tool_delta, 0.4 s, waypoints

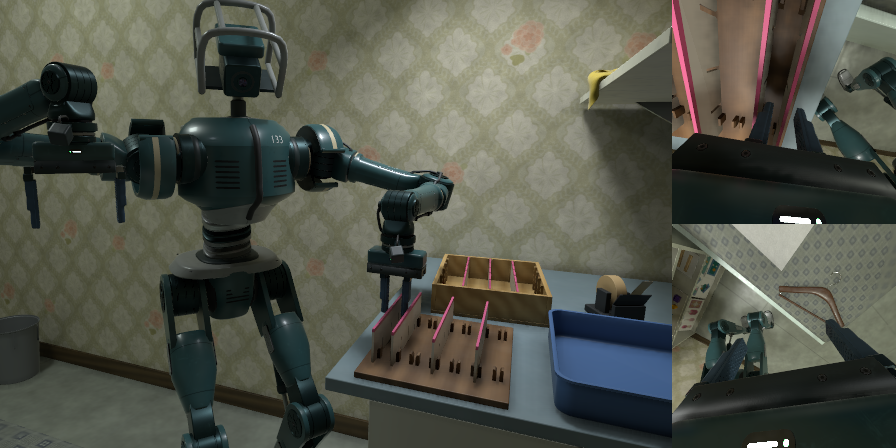R -413 131 748, 0 100 0, -86 0 -52, 110. L 126 333 909, 0 100 1, -93 -1 37, 30. Base. Camera 1180, 0 18 98, 100 -2 0

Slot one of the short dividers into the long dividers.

L500500500500500500470 B500500500
